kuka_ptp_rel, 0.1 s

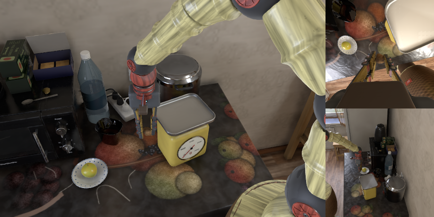R joints 12 6 38 94 1 42 42, 540 -109 257, 0 1 -100, -81 -58 0, 26. Torso joints 281. Camera 125 420 976, 40 -61 -68, -84 -54 -1

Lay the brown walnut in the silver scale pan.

PTP_REL {A1 2.34, A2 -0.52, A3 -0.40, A4 0.09, A5 0.22, A6 0.65, A7 -1.73}
GRIP(15.6)
